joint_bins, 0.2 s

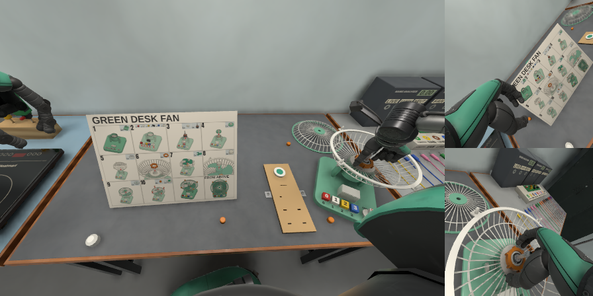R joints 47 117 -66 122 57 -70 110, 293 -583 139, 1 0 -100, 9 -100 0, 63, tips 15 8 124, 24 85 125, 6 87 125, -10 40 62, -21 39 56. L joints 104 79 -73 125 98 -74 13, 417 220 340, 0 0 -100, -82 57 0, 26, tips 15 -27 124, 24 -67 125, 6 -67 125, -10 -40 66, -21 -39 59. Torso joints 275. Base. Camera 120 -26 530, 65 -23 -72, -30 -95 3

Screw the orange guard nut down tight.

127 151 112 133 117 195 72 166 128 128 128 128 128 128 128 127 128 128 128 129 128 128 129 128 128 128 128 128 128 128 68 128 128 128 128 128 128 128 128 128 128 128 128 128 128 128 128 128 128 128
